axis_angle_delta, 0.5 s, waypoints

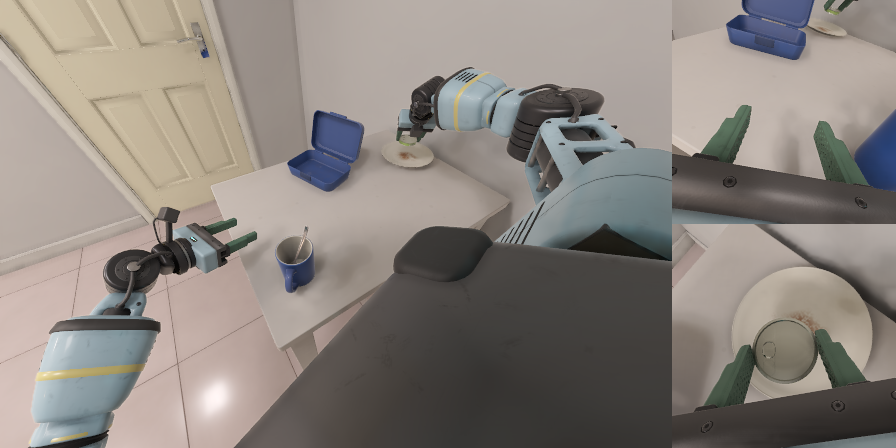R 545 -790 97, 35 -43 -83, -78 -62 0, 62. L 602 -152 74, 13 -94 -32, -99 -14 0, 65. Camera 195 -57 477, 47 -49 -74, -72 -70 0

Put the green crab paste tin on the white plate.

right position: -0.6 -2.5 -5.9; rotation: 0.22 0.52 0.82 2.0; gripper: 5.8
left position: 0.0 0.0 0.0
